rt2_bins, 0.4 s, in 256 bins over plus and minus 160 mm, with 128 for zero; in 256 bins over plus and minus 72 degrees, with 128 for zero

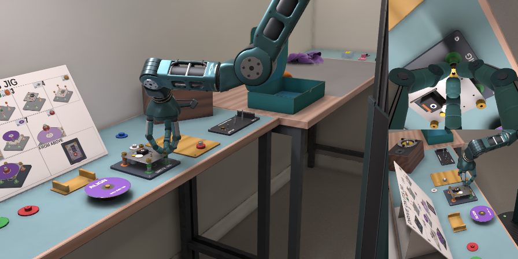R 472 -172 53, 1 0 -100, 12 99 0, 9, tips 0 -12 152, 11 6 152, -11 7 152. Base. Camera 287 1090 543, 8 -94 -32, -100 -7 -3

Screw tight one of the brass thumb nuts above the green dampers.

0 128 127 128 128 128 44 255 128 129 128 128 127 128 128 128 128 128 128 128
